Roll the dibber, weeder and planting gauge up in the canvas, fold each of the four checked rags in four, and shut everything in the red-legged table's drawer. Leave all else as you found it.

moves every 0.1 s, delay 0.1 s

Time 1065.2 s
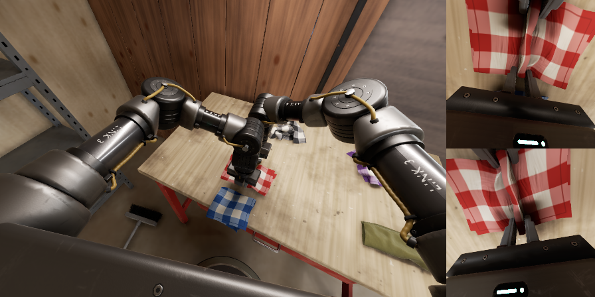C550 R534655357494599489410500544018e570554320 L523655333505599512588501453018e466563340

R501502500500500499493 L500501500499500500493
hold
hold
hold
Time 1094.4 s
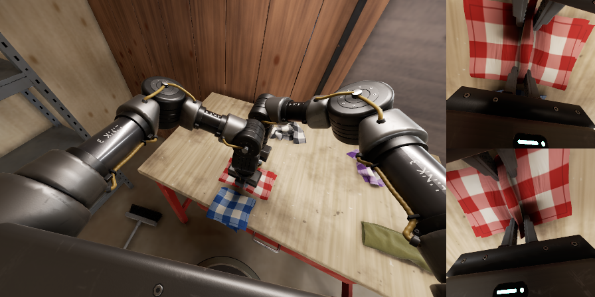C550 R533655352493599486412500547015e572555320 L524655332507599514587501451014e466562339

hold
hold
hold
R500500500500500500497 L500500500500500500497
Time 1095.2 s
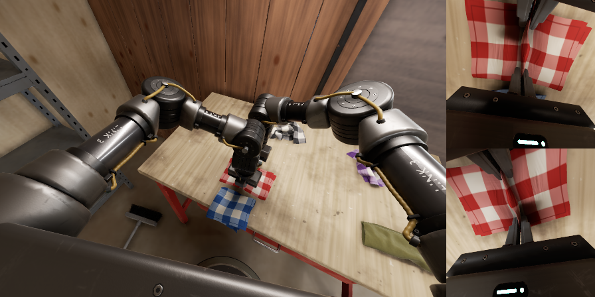C550 R533655352493599486412500547005e572555320 L524655332507599514587501451003e466562339

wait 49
R500499500 L500499500
R500497500 L500497500
R501494499500501500500 L500494500
R501491499 L499491500500501500500
R501488500500501500500 L499488500
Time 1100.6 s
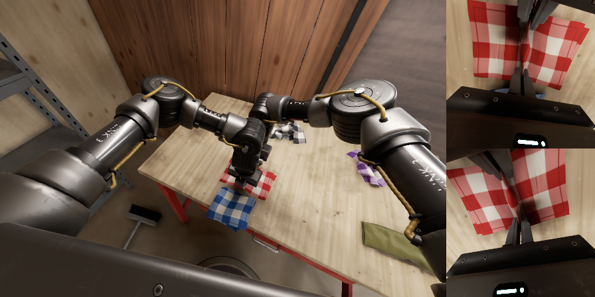C550 R534652352493599486412501548005e573553320 L524652332507599514587501451003e466561340

R500486500500501500500 L500487500500501500500
R500486500500502500500 L500486500500501500500
R500486499 L500486500500502500500e500486501
R501486499500502500500 L499486500
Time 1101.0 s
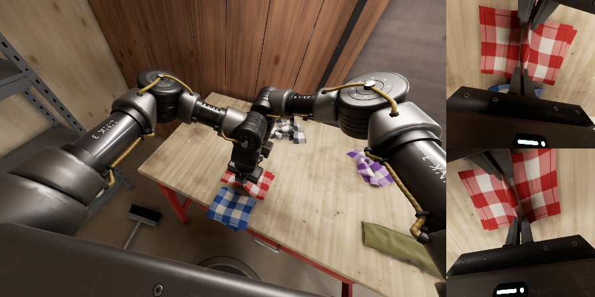C550 R534647352493599486413500549005e575549320 L524647332508599514586500449003e466556340

R501486499 L499486500500502501500
R501488500 L500487499
R500490500499501500500e501495500 L500489499500501500500e501486500
R500493500e500493500 L500493500e501485500
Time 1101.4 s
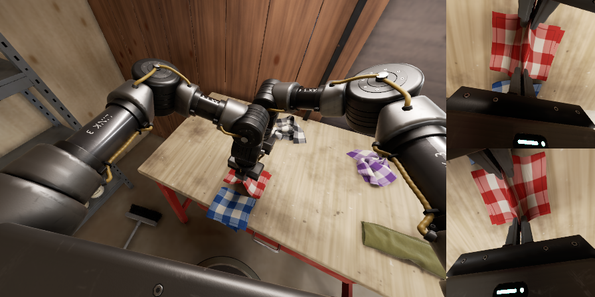C550 R534642352493599486414501551005e577546319 L524641332507599514585501448003e466551340

R500495500 L500495500e500487500
Le500493500
L500499500
hold
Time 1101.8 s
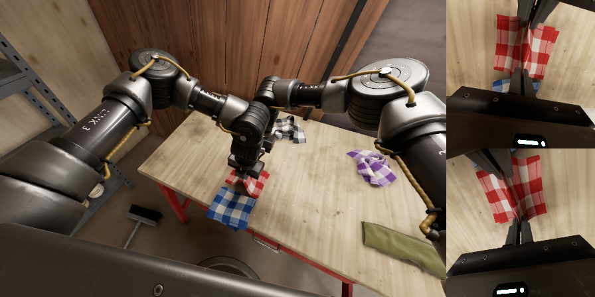C550 R534640352493599486414501551005e576544319 L524640332508599514585501448003e466548340

R500500500
hold
R500498500 L499499500
R500496500 L499497500
R500493500 L499493500
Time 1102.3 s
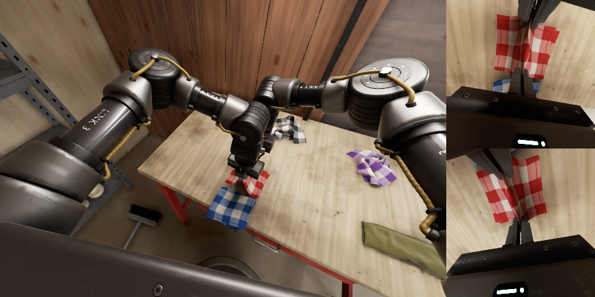C550 R534640352492599486414501551005e576544319 L524640333508599514585501448003e466547340

R500489500501501500500 L499488500
R500485500 L498484501
R499482500 L498482501
R499480500 L498480501
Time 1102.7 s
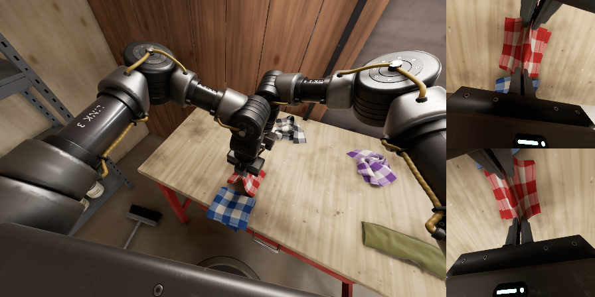C550 R534634352492599487415500552005e577540319 L523634333508599514585501448003e464543340

R499479500500501500500 L497480501499501500500e493493501
R499481499500502500500 L495481501499502500500e491490501
R497482499500504500500 L494482501500503500500e491482500
R494485497500506500500 L490485501500506500500e489478499
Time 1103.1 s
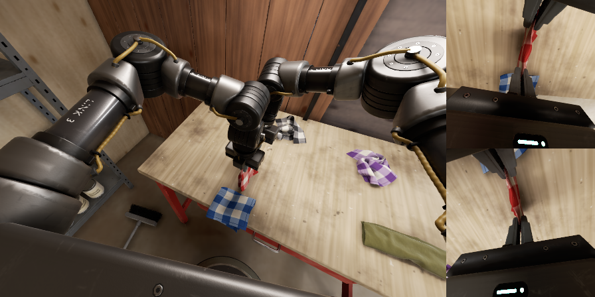C550 R533626352492599487416500554005e578535318 L521626333508599513584500445003e461538340

R491488495500510500500 L486488502500510500500e482483501
R488492494500513500500 L481492502499513500500
R486494493500516500500 L479494502499515500500
R484496493500517500500 L477496503499517500500
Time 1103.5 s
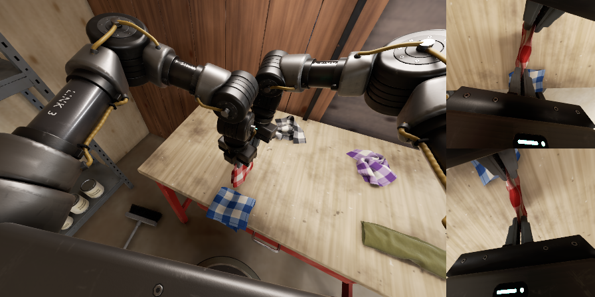C550 R529622350490599489427500568005e579534318 L514622334510599511573500432003e452533341

R485496492500517500500 L477496503500518500500
R485496491500517500500 L477496502500518500500
R485496491500518500500 L477495501500518500500
R484496492500518500500 L476496501500518500500
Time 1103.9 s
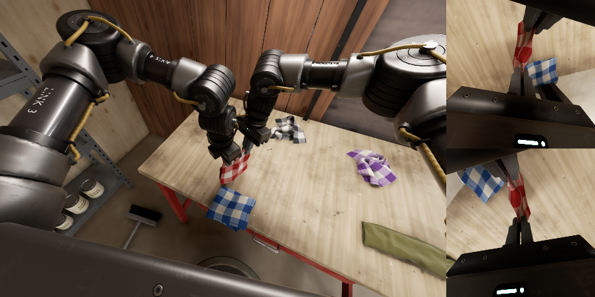C550 R522621346488599492446500584005e580536318 L505621335513599508554500416003e440532342

R484496491500518501500e497499500 L476496502500518500500
R483497489500517501500e497493499 L476497501500517500500
R481498487500517500500e493495500 L476498499500517500500
R479499485499517500500e491500501 L476499496500518500500
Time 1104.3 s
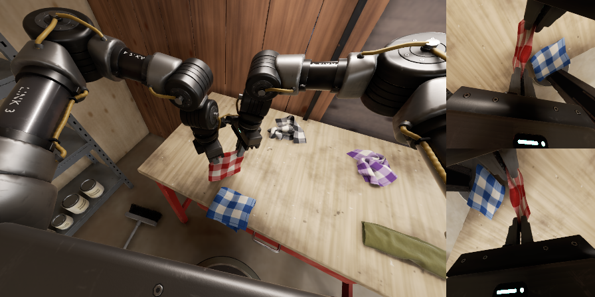C550 R515619342486599496469500595005e578534318 L495619335515599505531500405003e428532341

R477501482499518500500 L475501495500518501500
R477502481500518500500 L475502495500517501500e476498495
R476502480500518500500 L476502494500518500500
R476501481500517500500e481497500 L476501493500518500500
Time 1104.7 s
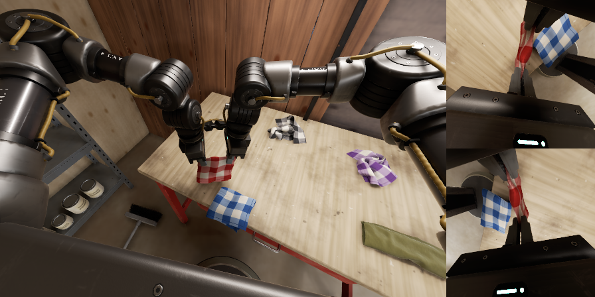C550 R506620334485599499494500600005e573537319 L485620333515599501506500400003e417532339

R476502480500517500500e479493499 L476502493500517500500
R476502480500517500500e481499500 L475502492499517500500
R476502479499516501500e482507501 L476502492499517500500
R478503479498515501500e481507500 L478503490498515501500
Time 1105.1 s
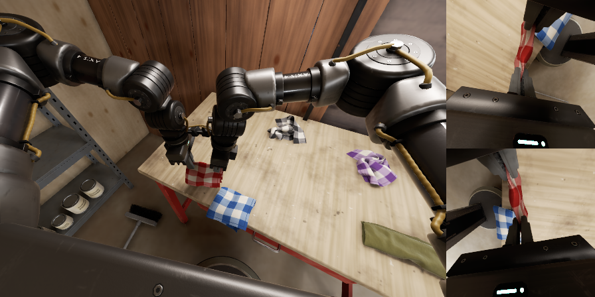C550 R496621326485599502518500598005e565536319 L475621330515599497482500402003e407533336

R480504479496512502500 L481504488497512502500
R481505477495510502500 L482505485495511502500
R483505477494508503500 L484505483494509502500
R483506476493506503500 L485506481493508503500
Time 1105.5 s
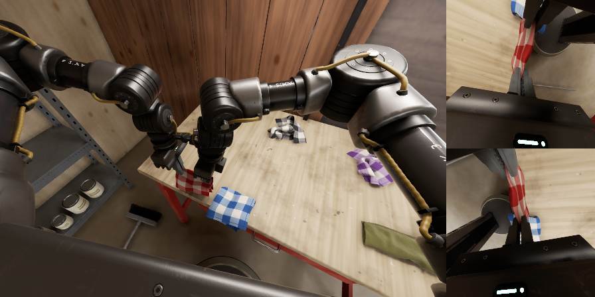C550 R488622317482598499533507594005e559540319 L467622324512599488466493406003e401534333

R484506477493506503500 L485507481493507503500
R485506478493505502500 L486506482493507503500
R486505480494505502500 L488505484493506502500
R489504484495504502500 L490504488495504502500
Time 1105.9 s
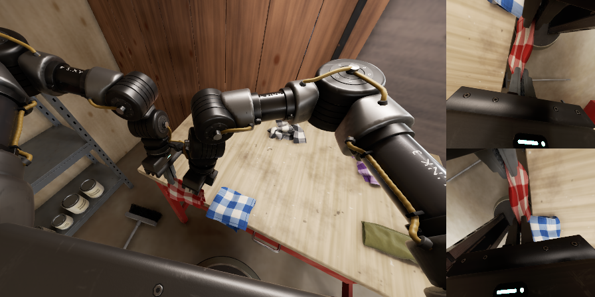C550 R481625308479597491539517590005e555545319 L461625317507597478458483411003e399536333

R493503489 L493503491496503501500
R496502494498501501500 L497501495
L499500498
hold
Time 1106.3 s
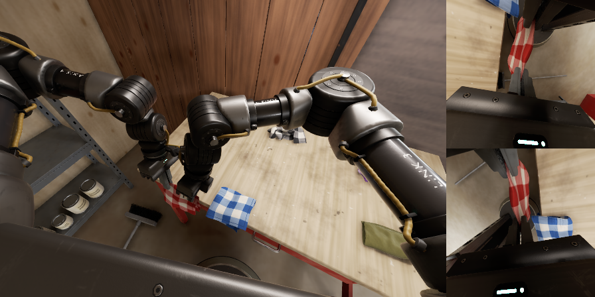C550 R479626305477597488541521589005e554547319 L459626315505597474456479413003e399537333

hold
hold
hold
hold
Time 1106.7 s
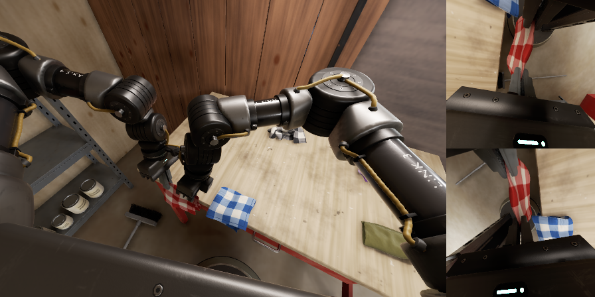C550 R479626305477597488541521589005e555547319 L459626315505597475456479413003e398537333

hold
hold
hold
hold
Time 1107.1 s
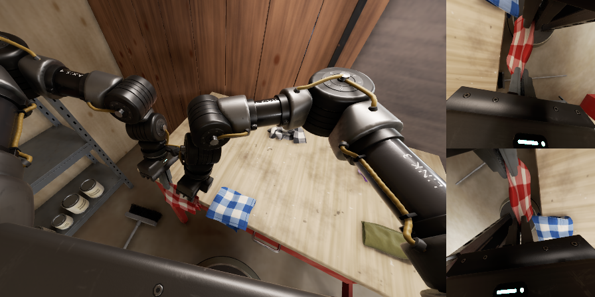C550 R479626305477597488541521589005e555547319 L459626315505597475456479413003e399537333

hold
hold
hold
hold
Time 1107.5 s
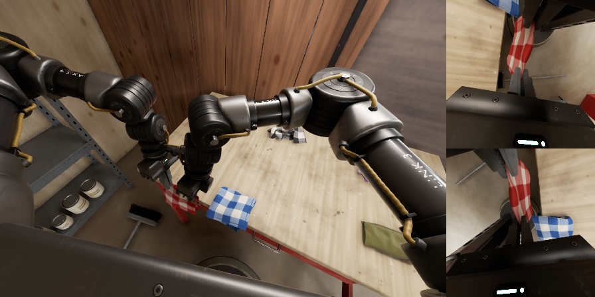C550 R479626305477597488541521589005e555547319 L459626315505597475456479413003e399537333

hold
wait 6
R500502499 L500502499e501498501
R500505498 L499505498
R499509496499500500500 L498510497499500501500
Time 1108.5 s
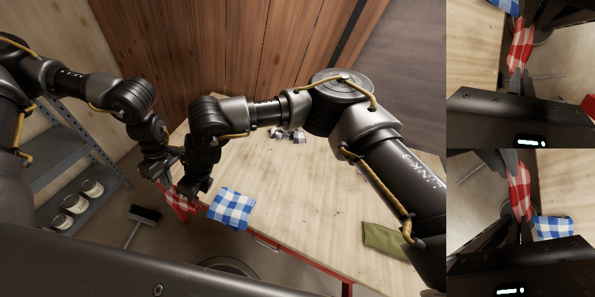C550 R479627305477597488541521589005e554549319 L459627314505597475456479413003e399538333

R498514495498500501500 L498514495
R497517495 L497517495498501501500
R498519495498500501500 L497519495498501501500
R499520496 L498520496
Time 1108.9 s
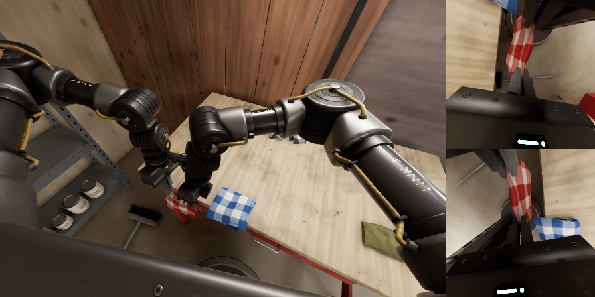C550 R478634303476596486541524588005e554555319 L458634312504596472456476414003e400543334

R500520498499500501500 L499520498499500501500
R500520500 L501520501
R502519503499500500500 L502519503499500500500
R503515505499500500500 L503516505499500500500
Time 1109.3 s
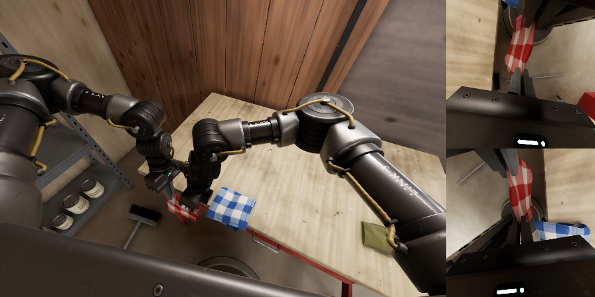C550 R478642303475596484541525588005e554561318 L458642313503596471456475414003e401550335

R504512506498500501500 L503512506498500501500
R504507509 L504506509
R506503511498500501500e509499501 L506502511498501501500
R507499512498500501500e508496502 L507499513498501501500e513495505
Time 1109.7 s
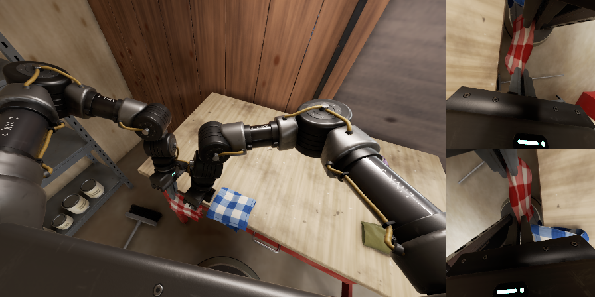C550 R480646306474595482540528587005e556563318 L460645316502595468456472415003e405552336

R507498513498500501500e510497501 L507498513498500501500
R507497514497500502500e508496502 L507497513498500501500
R507497514497499502500e509499501 L507497513497500501500
R507497514497499501500e508499500 L506497514497500502500
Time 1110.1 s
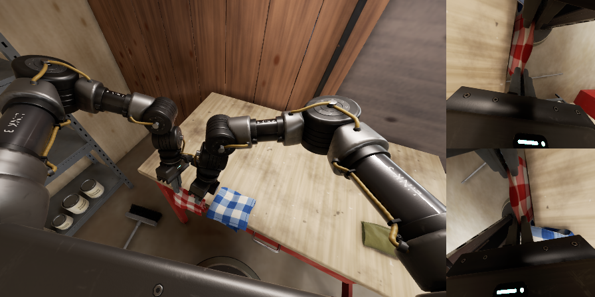C550 R483644312472594478539532586005e560561319 L463644321500594465456469416003e409550338

R506498513497500501500e506500500 L507497514497501502500
R507499513497500501500e504498501 L507498513497501502500
R507499513497500502500 L506499513497500501500
R507501513497500502500 L506501512497500501500
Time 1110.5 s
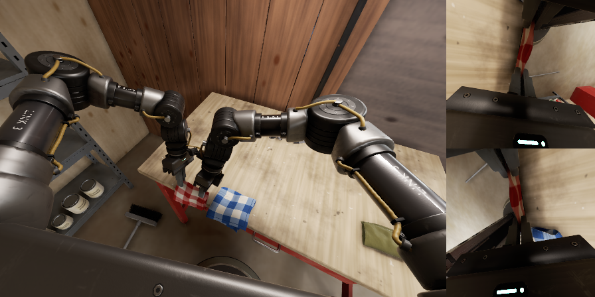C550 R485644317470592474538536585005e562561319 L465644327498592461457464417003e415549340

R506503511 L506503511497500501500
R505504510498500501500 L505505511498501502500
R505505510498500501500 L505505511498500502500
R505506510498500501500 L505506510498500501500
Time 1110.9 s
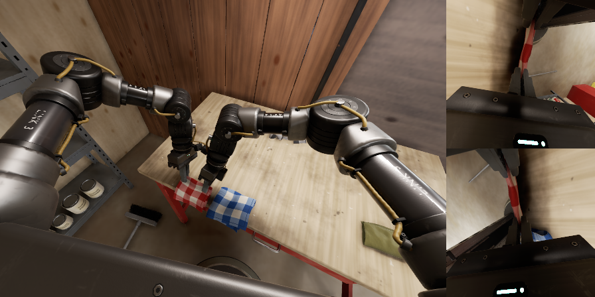C550 R487645322469590471538540584005e563562319 L468645332496590458457460419003e421550342

R505507509498500501500 L505507509498500501500
R504508508 L504508508
R503508507 L503508507
R503508506 L503509506
